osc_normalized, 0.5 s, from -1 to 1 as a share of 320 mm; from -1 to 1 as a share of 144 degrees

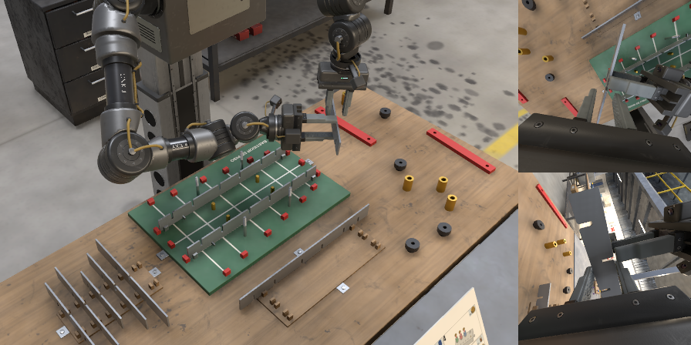R 545 -19 243, 70 71 0, 0 0 100, 39. L 534 10 276, -2 -4 -100, -70 -72 5, 30. Base. Camera 1211 -936 1124, -52 52 -68, 71 71 1

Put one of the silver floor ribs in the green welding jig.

[0.000, 0.000, 0.000, 0.000, 0.000, 0.000, 1.00, -0.003, -0.005, -0.071, -0.001, 0.002, 0.000, 0.45, 0.000, 0.000, 0.000]
